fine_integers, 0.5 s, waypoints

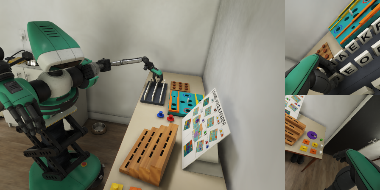R 437 -348 366, 0 0 -100, 100 0 0, 96, tips 15 -12 123, 21 106 124, 4 106 125, -13 107 122, -28 104 102. L 352 773 55, 3 12 -99, -94 -34 -7, 7, tips 15 -35 124, 24 -57 125, 6 -56 125, -10 -40 66, -21 -39 60. Base. Camera 972 -601 755, -42 77 -48, 86 51 7
43750,-34784,36630,-22190,-22210,31,9600,1494,-1204,12306,2112,10564,12424,394,10632,12533,-1255,10668,12163,-2816,10435,10223,35189,77341,5520,-24806,17276,608,668,1518,-3499,12421,2355,-5710,12536,606,-5623,12542,-973,-4039,6615,-2138,-3896,5992,0,0,0

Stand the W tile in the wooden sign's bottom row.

43764,-34800,36614,-22188,-22207,33,9600,1492,-1200,12307,2112,10562,12425,393,10631,12533,-1256,10666,12164,-2816,10434,10224,35191,77354,5545,-24806,17267,610,0,1598,-4794,12048,2284,-5037,12358,562,-4969,12248,-973,-4039,6315,-2038,-3896,5692,2,-18,3
